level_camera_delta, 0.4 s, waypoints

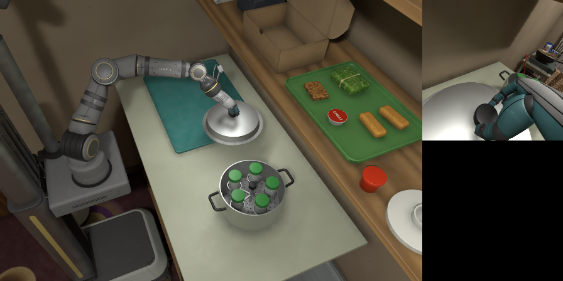R 80 943 952, 30 93 23, 62 0 -79, 20, tips 12 16 104, 13 59 105, 6 38 53. Base. Camera 1952, 0 76 65, 100 1 0

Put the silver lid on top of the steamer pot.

R530464351500520500484t502519496i502481494m500500500 B500500500
